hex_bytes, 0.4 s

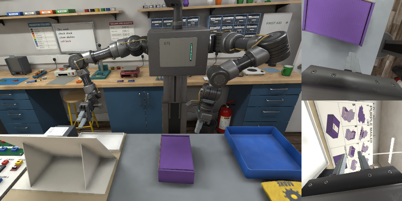R -406 520 754, -1 10 -99, 9 -99 -10, 36. L 206 541 679, -23 97 -7, 7 9 99, 0. Base. Camera 673, -2 47 88, 100 5 0

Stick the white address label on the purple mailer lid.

4397316337DA91164AAC3800800800800800800FFF800800800
